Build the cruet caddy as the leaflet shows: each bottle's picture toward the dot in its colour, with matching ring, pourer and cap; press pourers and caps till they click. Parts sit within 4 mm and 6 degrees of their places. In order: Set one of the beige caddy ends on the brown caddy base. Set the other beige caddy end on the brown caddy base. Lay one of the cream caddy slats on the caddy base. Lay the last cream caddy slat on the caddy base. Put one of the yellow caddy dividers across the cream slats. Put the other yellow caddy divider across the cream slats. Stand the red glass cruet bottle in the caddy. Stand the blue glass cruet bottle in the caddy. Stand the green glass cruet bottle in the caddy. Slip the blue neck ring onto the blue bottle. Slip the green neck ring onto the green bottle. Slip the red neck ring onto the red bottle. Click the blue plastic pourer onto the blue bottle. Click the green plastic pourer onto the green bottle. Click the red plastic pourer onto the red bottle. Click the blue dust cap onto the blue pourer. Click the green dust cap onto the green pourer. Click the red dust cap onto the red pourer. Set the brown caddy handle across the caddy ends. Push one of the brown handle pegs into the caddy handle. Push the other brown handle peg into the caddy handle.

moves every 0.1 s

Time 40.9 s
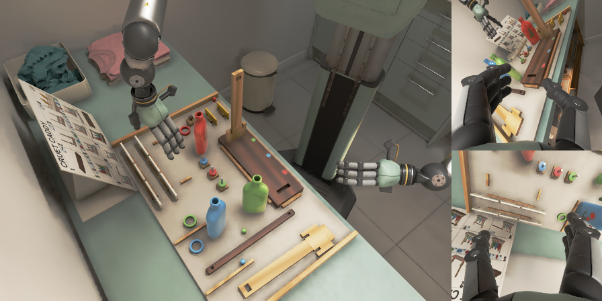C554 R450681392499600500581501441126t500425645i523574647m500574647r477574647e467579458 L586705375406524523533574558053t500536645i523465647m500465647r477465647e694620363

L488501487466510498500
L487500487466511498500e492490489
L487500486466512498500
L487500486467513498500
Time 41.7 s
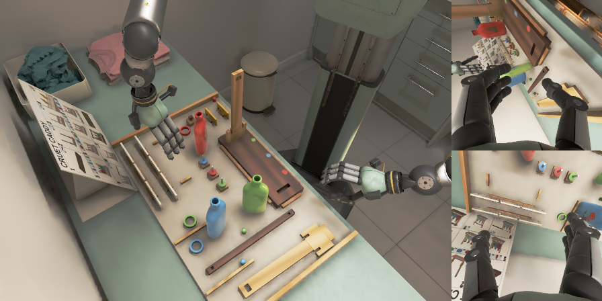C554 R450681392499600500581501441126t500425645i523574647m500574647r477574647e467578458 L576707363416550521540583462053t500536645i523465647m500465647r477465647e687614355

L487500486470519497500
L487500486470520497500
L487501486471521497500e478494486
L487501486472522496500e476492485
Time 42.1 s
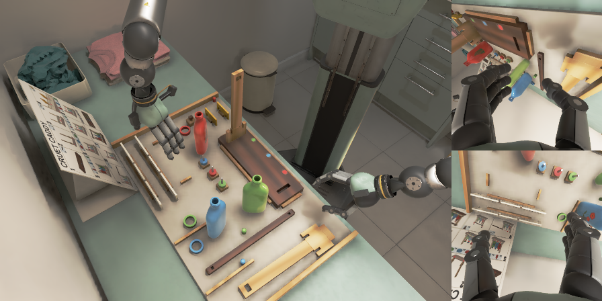C554 R450681392499600500581501441126t500425645i523574647m500574647r477574647e467578458 L569708356425564518523550417053t500536645i523465647m500465647r477465647e680612350

L488501486474522496500e475492486
L488501486474523496500
L487501486475524496500
L487501486476525495500
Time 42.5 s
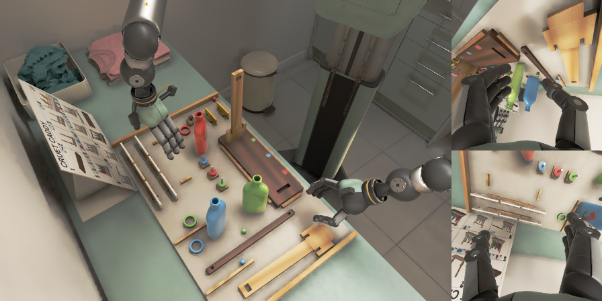C554 R450681392499600500581501441126t500425645i523574647m500574647r477574647e467578458 L564709350434573516496518402053t500536645i523465647m500465647r477465647e669609345

L487500486477526495500
L487500486477527495500
L487501487479527495500
L487501487480528495500e461486491
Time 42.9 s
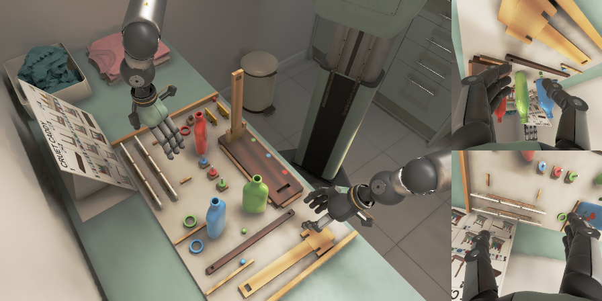C554 R450681392499600500581501441126t500425645i523574647m500574647r477574647e467578458 L558710344445583513458486411053t500536645i523465647m500465647r477465647e656604340

L488501486481529494500
L487500485481530494500
L487501486482530493500
L487501487484530493500
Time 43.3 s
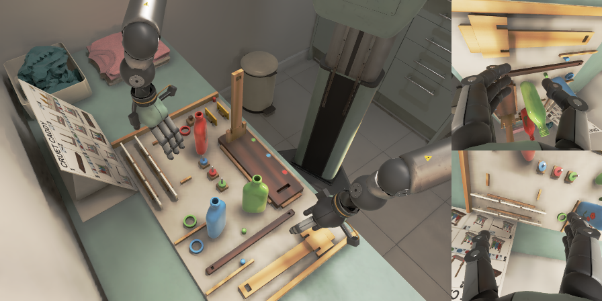C554 R450681392499600500581501441126t500425645i523574647m500574647r477574647e467578458 L553711337458590510422469445053t500536645i523465647m500465647r477465647e640598338

L487501487486531493500e459494502
L487501486486531493500e460497504
L487501486487531493500e461499506
L487500486488532492500e460502508
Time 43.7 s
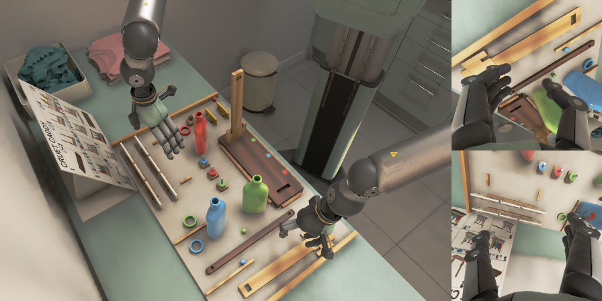C554 R450681392499600500581501441126t500425645i523574647m500574647r477574647e467578458 L546713330473596506404473500053t500536645i523465647m500465647r477465647e623595340

L487501486490533491500e461505512
L487501487491532492500e460507512
L487502487492533491500e458512516
L487502487494533491500e457514520
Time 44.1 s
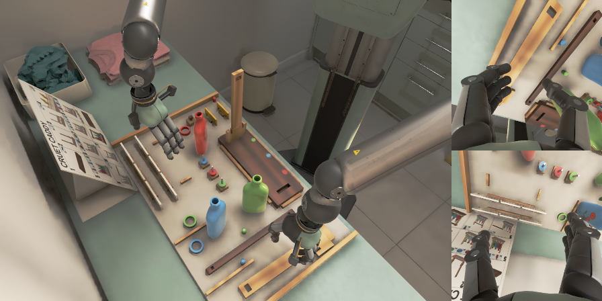C554 R450681392499600500581501441126t500425645i523574647m500574647r477574647e467578458 L540714323487599502414488550053t500536645i523465647m500465647r477465647e607598345

L488504489495531491500e457516524
L490505490496527492500e458517526
L493508493498520494500
L495508494498514496500
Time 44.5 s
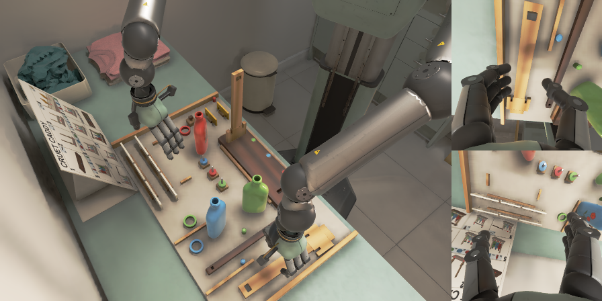C554 R450681392499600500581501441126t500425645i523574647m500574647r477574647e467578458 L536717318499600500440500580053t500536645i523465647m500465647r477465647e591604354

L499508497499507498500
L501506500499503500500
hold
hold
